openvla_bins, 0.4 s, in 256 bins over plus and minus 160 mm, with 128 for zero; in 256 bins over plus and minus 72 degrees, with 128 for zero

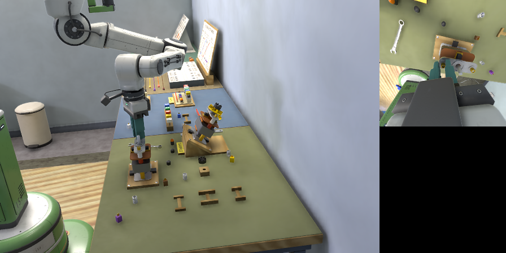R -167 24 1148, 6 91 40, 49 32 -81, 16. Base. Camera 608, -6 -91 -40

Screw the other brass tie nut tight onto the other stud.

128 128 128 128 128 128 0 128 128 128
